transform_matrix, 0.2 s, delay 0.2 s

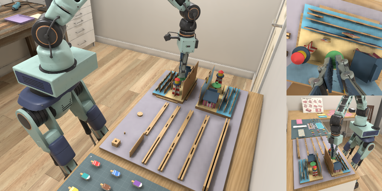R 457 331 112, 1 -2 -100, -50 87 -3, 8. Base. Camera 718 -564 662, -37 71 -60, 88 47 1
matrix: -0.866 -0.501 0.008 0.457 -0.501 0.865 -0.024 0.331 0.005 -0.025 -1.000 0.112; gripper: 0.008
base: 0.000 0.000 0.000

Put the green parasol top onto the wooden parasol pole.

matrix: -0.865 -0.501 0.008 0.457 -0.501 0.865 -0.025 0.330 0.005 -0.025 -1.000 0.108; gripper: 0.000
